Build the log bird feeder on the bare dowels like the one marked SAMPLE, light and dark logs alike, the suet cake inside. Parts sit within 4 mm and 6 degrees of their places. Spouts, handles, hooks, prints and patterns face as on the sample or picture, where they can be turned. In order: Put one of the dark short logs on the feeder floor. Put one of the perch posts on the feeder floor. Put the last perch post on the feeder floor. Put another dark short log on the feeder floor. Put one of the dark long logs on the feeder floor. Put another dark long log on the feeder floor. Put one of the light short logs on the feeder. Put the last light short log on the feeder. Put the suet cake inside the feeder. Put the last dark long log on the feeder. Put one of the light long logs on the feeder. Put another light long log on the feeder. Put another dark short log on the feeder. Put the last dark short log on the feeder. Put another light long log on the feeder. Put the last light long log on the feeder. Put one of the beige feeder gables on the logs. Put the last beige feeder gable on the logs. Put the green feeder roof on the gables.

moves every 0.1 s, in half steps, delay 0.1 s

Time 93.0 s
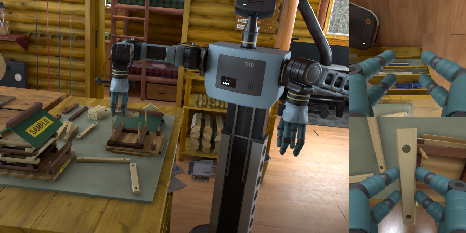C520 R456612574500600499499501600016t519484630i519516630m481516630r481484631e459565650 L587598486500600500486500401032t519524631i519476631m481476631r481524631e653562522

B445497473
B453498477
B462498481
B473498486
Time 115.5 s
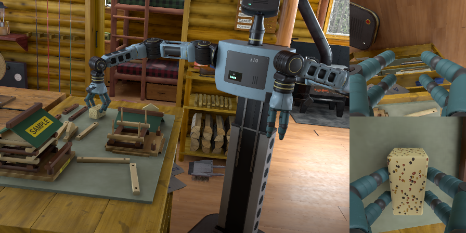C520 R415641659501600501405500533041t519472631i519529630m481529631r481471631e478570700 L586599509500600500478500403032t519524631i519476631m481476631r481524631e655562539

R562402475
R586398463
R607402454
R619408449
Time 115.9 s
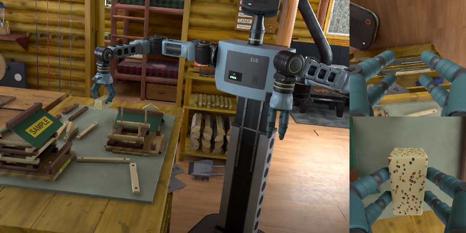C520 R426626653500600500405500533040t519472630i519529630m481528631r481472631e481567707 L587599509500600500478500403032t519524631i519476631m481476631r481524631e655562539

R625416447
R628420444
R632426443
R634430442499500498500
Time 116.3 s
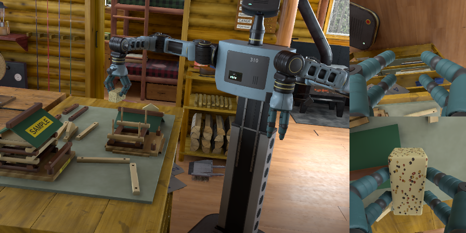C520 R445614645499600501405499532040t519472630i519529630m481528631r481472631e484566711 L587599509500600500478500403032t519524631i519476631m481476631r481524631e655562539

R635436441
R635440441
R634452442
R625464447
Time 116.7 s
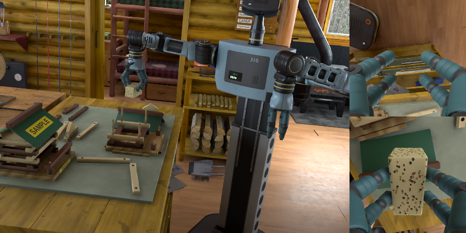C520 R465605635499600500405499533040t519472630i519528630m481528631r481472631e482565708 L587599508500600500478500403032t519524631i519476631m481476631r481524631e655562539

R596486460
R565506475
R537514488
hold
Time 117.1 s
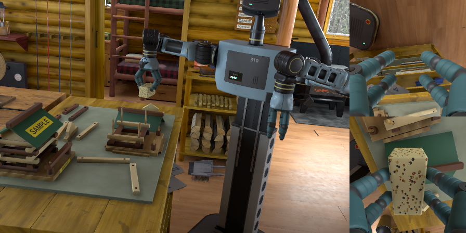C520 R478604629500600500405500533040t519472630i519528630m481528631r481472631e480565704 L587599508500600500478500403032t519524631i519476631m481476631r481524631e655562539

hold
hold
R503498500i500495500r500506499
hold
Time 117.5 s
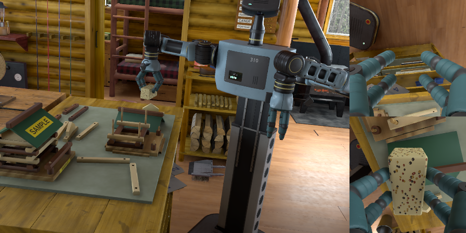C520 R478605629500600500405500533040t519472630i519528630m481528631r481472631e480566704 L587599508500600500478500403032t519524631i519476631m481476631r481524631e655562539

B501499501
B506495511
B517487528
B528478545
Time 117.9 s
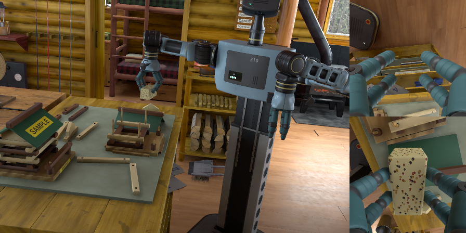C520 R476604622500600500404500527040t519472630i519528631m481528631r481472631e474566698 L591598507499600499483499401032t519524631i519476631m481476631r481524631e655563540

B535472556
B537471559
B534474555
B527480543
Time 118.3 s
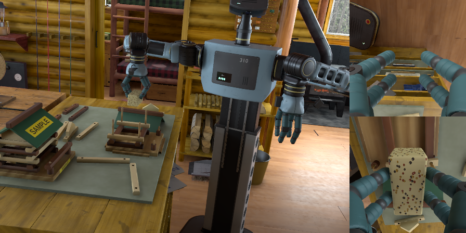C520 R462606594501600500401501511040t519473630i519528631m481528631r481473631e450566671 L594599500500600500499500400032t519524631i519476631m481476631r481524631e655563544

B515488525
hold
hold
hold
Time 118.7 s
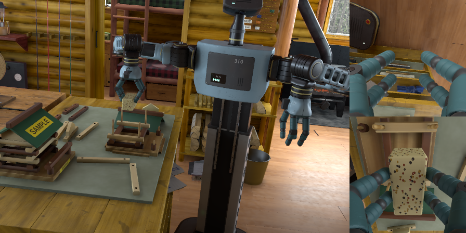C520 R463604590500600500400500508040t519473630i519528631m481528631r481473631e445565663 L597599500500600500502500400032t519524631i519476631m481476631r481524631e656562546

hold
hold
hold
hold
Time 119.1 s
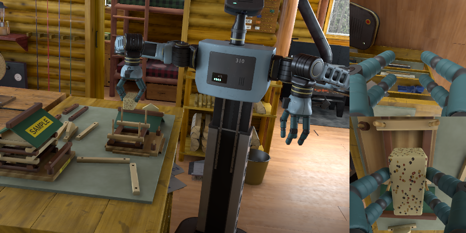C520 R462605589501600500400501508040t519473630i519528631m481528631r481473631e445566663 L596599499500600500502500400032t519524631i519476631m481476631r481524631e656563546

hold
hold
hold
hold
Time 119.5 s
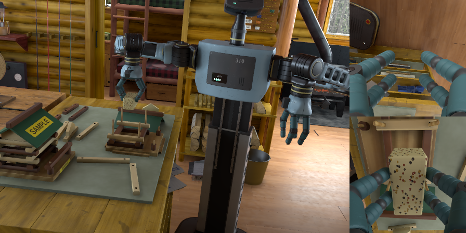C520 R462605590500600500400500508040t519473630i519528631m481528631r481473631e445566663 L597599500500600500502500400032t519524631i519476631m481476631r481524631e656562546

hold
hold
R503510503
R503526503
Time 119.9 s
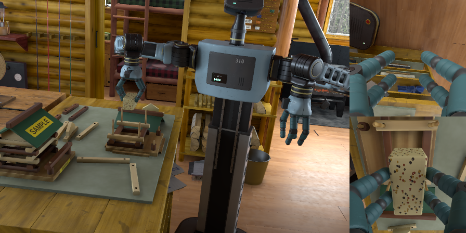C520 R462605590500600500400500508040t519473630i519528631m481528631r481473631e445566663 L597599499500600500502500400032t519524631i519476631m481476631r481524631e656562546

R504558502
R504586502
R504606502500502500500
R505610503
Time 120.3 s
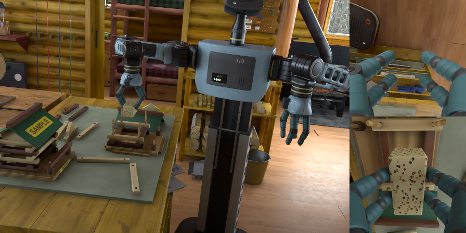C520 R463617590500600501400500509040t519473630i519528631m481528631r481473631e446566664 L597599499500600500502500400032t519524631i519476631m481476631r481524631e656562546

R505592503
R505568503
R503540503
hold
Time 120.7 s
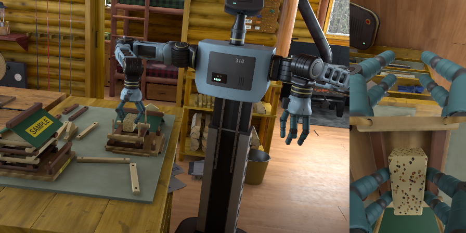C520 R463629590500600500400500509040t519473630i519528631m481528631r481473631e446568664 L597599499500600500502500400032t519524631i519476631m481476631r481524631e656562546

hold
hold
hold
R501514502500498500500
R500530500
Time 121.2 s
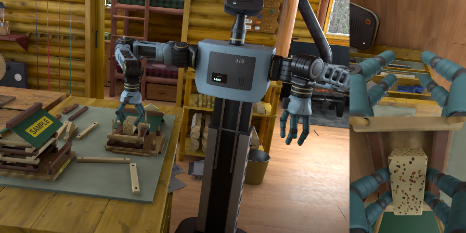C520 R463631590500600500400500509040t519473630i519528631m481528631r481473631e446568664 L597599499500600500502500400032t519524631i519476631m481476631r481524631e656562546

R500546500
R501550502
R501544502
R503532503
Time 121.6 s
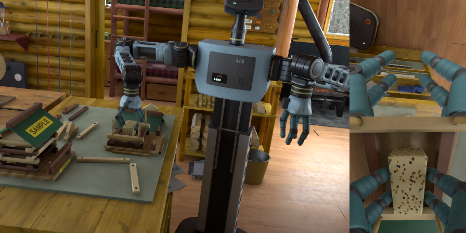C520 R463637590501600501400500509040t519473630i519528631m481528631r481473631e445569663 L597599499500600500502500400032t519524631i519476631m481476631r481524631e656562546

hold
hold
hold
hold
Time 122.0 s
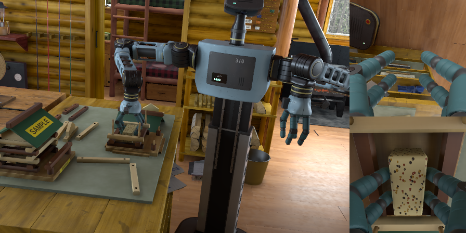C520 R463640590500600500400500509040t519473630i519528631m481528631r481473631e445569663 L597599499500600500502500400032t519524631i519476631m481476631r481524631e656562546

Rt500501500i500498500m500498500r500503500
R501494502t500499500i500501500m500501500r500499500
R501482502t500498500i500502500m500502500r500498500
R500464503t500496500i500504500m500504500r500496500
R495432507t500491500i500508500m500508500r500491500
R486404514t500493500r500491500
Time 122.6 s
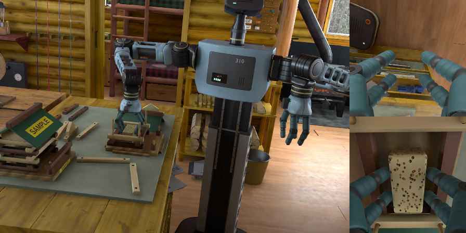C520 R463636590500600500400500509049t519468631i519532631m481532631r481468631e445569664 L597599499500600500502500400032t519524631i519476631m481476631r481524631e656563546

R467390532r500494500
R445392553
R425410572500502500500e531478578
R408432586e539482585
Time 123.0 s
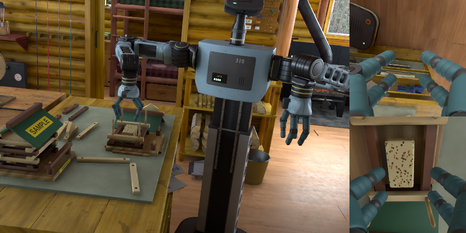C520 R457621595500600500400500509058t519463630i519537631m481537631r481463631e449564673 L597599499500600500502500400032t519524631i519476631m481476631r481524631e656563546

R398456594500504500500
R394476600
R390494603503504500500
R390504603501504502500
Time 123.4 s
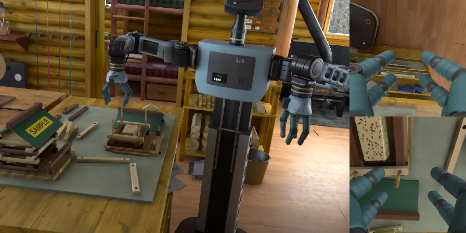C520 R442614609501600499401501510058t519463630i519537631m481537631r481463631e456562686 L597599500500600500502500400032t519524631i519476631m481476631r481524631e656562546

R389514601501504502500e537496548
R389522601
R392530602501504502500
R392536602
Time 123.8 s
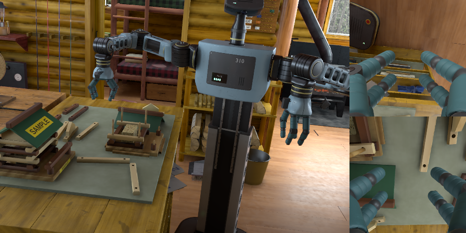C520 R424617624501600499401501512058t519463630i519537631m481537631r481462631e461561692 L597599499500600500502500400032t519524631i519476631m481476631r481524631e656563546

R394542600
R394548598501504502500
R397554598e490512490
R398560594501504504500
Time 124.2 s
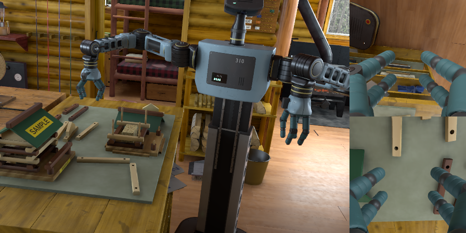C520 R408623640502600499401502514058t519463630i519537631m481537631r481462631e461561693 L597599499500600500502500400032t519524631i519476631m481476631r481524631e656562546

R406570587
R417576579
R439570558503502503500
R464558538
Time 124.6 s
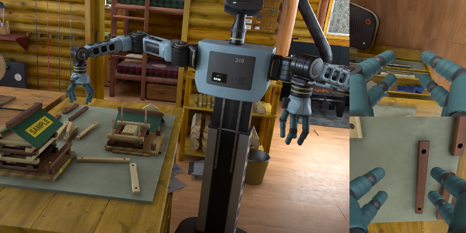C520 R393634653501600499401502515058t519463630i519537631m481537631r481462631e458563689 L597599500500600500502500400032t519524631i519476631m481476631r481524631e656562546

R484538518
hold
R501506504
hold
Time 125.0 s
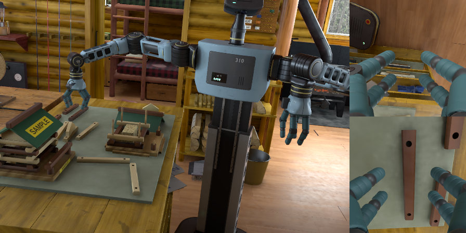C520 R390640656501600500401501516058t519463630i519537631m481537631r481462631e457564687 L597599499500600500502500400032t519524631i519476631m481476631r481524631e656562546

hold
hold
Rt500506500i500494500m500494500r500506500
Rt500512500i500488500m500488500r500512500
Ri500488500m500488500r500512500
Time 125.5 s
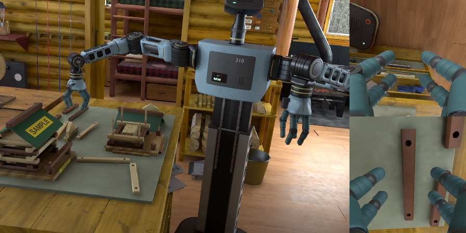C520 R390641656500600500401500516048t519469631i519533631m481533631r481467631e457564687 L597599499500600500502500400032t519524631i519476631m481476631r481524631e656562546

Rt500502500i500496500m500496500r500504500
Rt500505499i500491498m500492498r500509498
R501498502t500501501i500498500m500498500r500502500
Rt500504500i500493499m500494499r500506499
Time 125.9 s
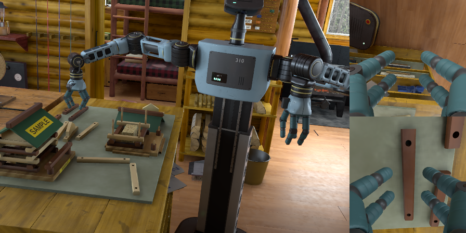C520 R390641656500600500401500516032t519476630i519524630m481524630r481476630e457564687 L597599500500600500502500400032t519524631i519476631m481476631r481524631e656562546

Rt499500500i500499500m500499500r500501500
R503500500i500501501m500501501r500499501
R503510500t500499501
R501524502t500500501
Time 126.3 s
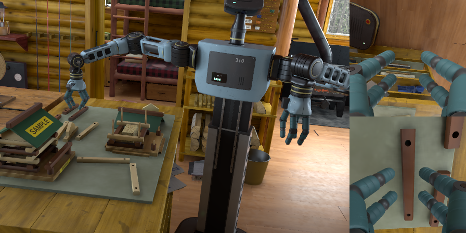C520 R390641656500600500401500516032t518476631i519523631m481524631r481476631e456564687 L597599500500600500502500400032t519524631i519476631m481476631r481524631e656562546

R501544502i500501500
R501556502
R501552502
R501540502
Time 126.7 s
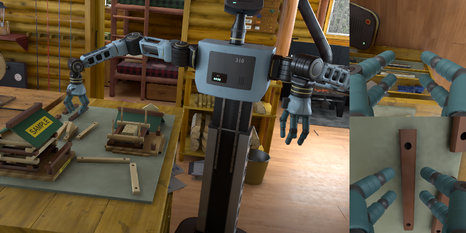C520 R390649656501600500401500516032t518476631i519524631m481525631r481475631e455565685 L597599499500600500502500400032t519524631i519476631m481476631r481524631e656562546

R501522502
R503510503
hold
hold
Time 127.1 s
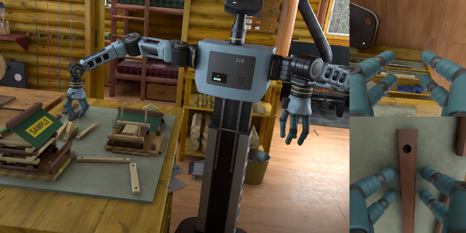C520 R390651656500600500401500516032t518476631i519524631m481525631r481475631e454566684 L597599499500600500502500400032t519524631i519476631m481476631r481524631e656562546

hold
Rt500506500i500494500m500494500r500507500
R503504500t500504499i500496499m500496499r500505499
Rt500510497i500486496m500486496r500514496
Rt500516494i500479491m500478491r500521491
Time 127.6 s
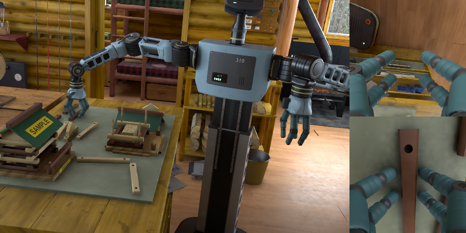C520 R390652656500600500401500516019t518482630i519517630m481518630r481483630e454566684 L597599499500600500502500400032t519524631i519476631m481476631r481524631e656562546

Rt500516494i500478491m500478491r500522491
R500500503
R501492502e502506506
R503480500
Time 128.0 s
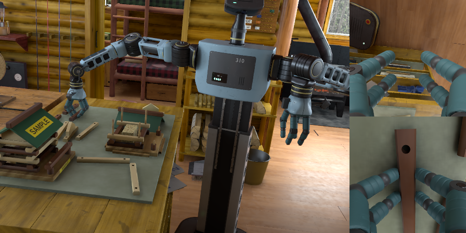C520 R390651656500600500401500516016t518483629i519516629m481516629r481484630e454566684 L597599499500600500502500400032t519524631i519476631m481476631r481524631e656562546

R511460491
R523440478
R546426455
R568422434
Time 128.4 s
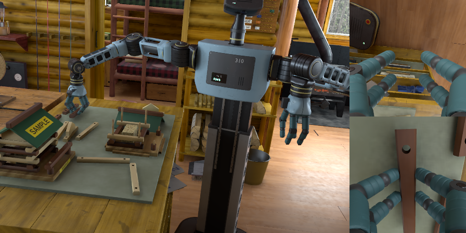C520 R392644653500600500401500516016t518483629i519516629m481516629r481484630e457565687 L597599500500600500502500400032t519524631i519476631m481476631r481524631e656562546

R583424419500498500500
R591428412e518490522
R597432410500498500500
R601434409
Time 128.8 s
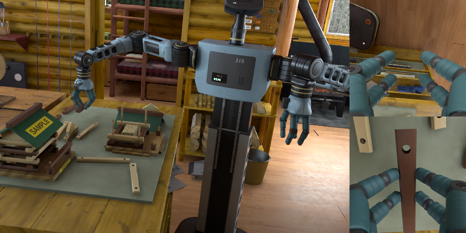C520 R407632638499600500401499515016t518483629i519516629m481516629r481484630e460562691 L597599499500600500502500400032t519524631i519476631m481476631r481524631e656562546

R605438411499498498500
R608440411
R611444411499496498500
R614446412e482506478
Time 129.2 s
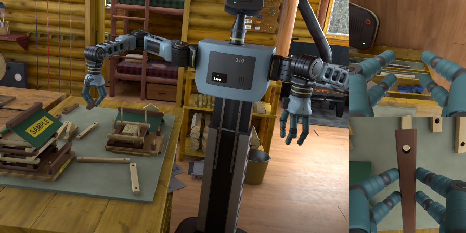C520 R423623623499600500401499514016t518483629i519516629m481516629r481484630e460561691 L597599499500600500502500400032t519524631i519476631m481476631r481524631e656562546

R616450415e477512472
R618454416499498498500
R620456417
R623460420500498497500
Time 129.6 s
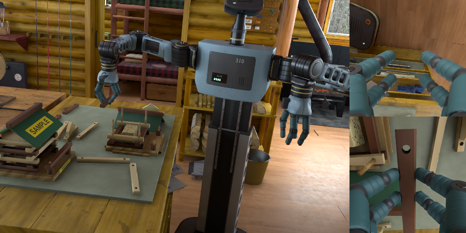C520 R439616612499600500401499513016t518483629i519516629m481516629r481484630e456562686 L597599499500600500502500400032t519524631i519476631m481476631r481524631e656562546

R626466420500498497500
R627470422500496497500
R631478423
R632486425
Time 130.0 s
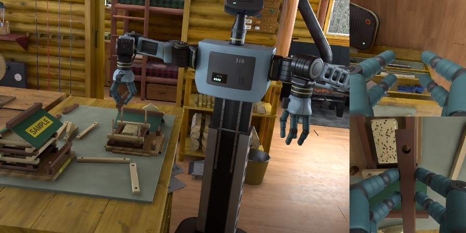C520 R458611599499600501401499511016t518483629i519516629m481516629r481484630e449564674 L597599499500600500502500400032t519524631i519476631m481476631r481524631e656562546

R634500426499498498500
R632516431499498498500
R626540436499496498500
R614566443e492528377
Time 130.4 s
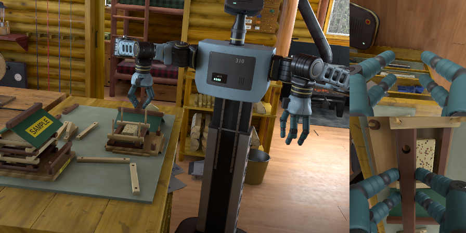C520 R480614586499600501401499510016t518483629i519516629m481516629r481484630e444568655 L597599499500600500502500400032t519524631i519476631m481476631r481524631e656562546

R591592456e499534405
R567606471
R540596485
R522576495
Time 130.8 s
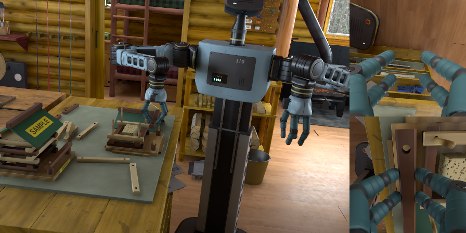C520 R489628581499600501400499509016t518483629i519516629m481516629r481484630e444573642 L597599499500600500502500400032t519524631i519476631m481476631r481524631e656563546

R510548500
hold
hold
hold
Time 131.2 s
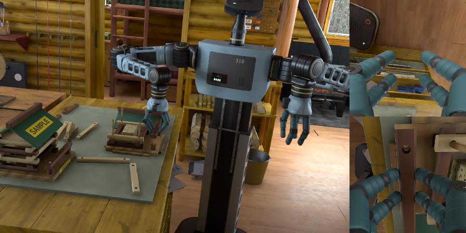C520 R490633581500600500400500509016t518483629i519516629m481516629r481484630e444575641 L597599499500600500502500400032t519524631i519476631m481476631r481524631e656563546

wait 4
R500500503
hold
hold
R500502503
R501506502
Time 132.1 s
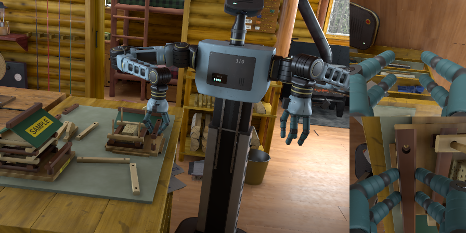C520 R490634581500600500400500509016t518483629i519516629m481516629r481484630e444575642 L597599499500600500502500400032t519524631i519476631m481476631r481524631e656563546

R501510502t500512496r500520490
R503514500500502500500
R501514502
R501514502
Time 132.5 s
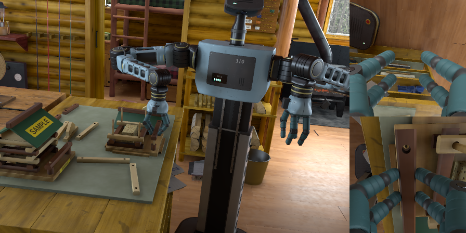C520 R490636581500600500400500510016t518483630i519516629m481517629r481484629e444576641 L597599499500600500502500400032t519524631i519476631m481476631r481524631e656563546

R501514502
R501514502
R501514502
R503514503
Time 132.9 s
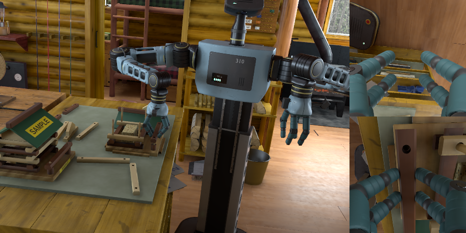C520 R490638580500600500401500510016t518483630i519516629m481517629r481484629e444577641 L597599499500600500502500400032t519524631i519476631m481476631r481524631e656563546

R501516504
R500516503
R500514503
R501514502
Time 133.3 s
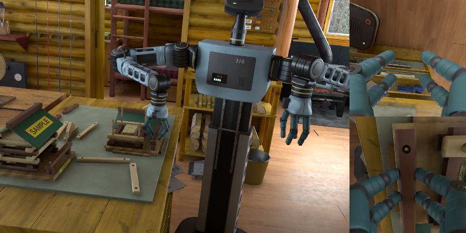C520 R490641581500600500401500510016t518483630i519516629m481517629r481484629e444578641 L597599499500600500502500400032t519524631i519476631m481476631r481524631e656563546

hold
hold
R501500502
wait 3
R500500503
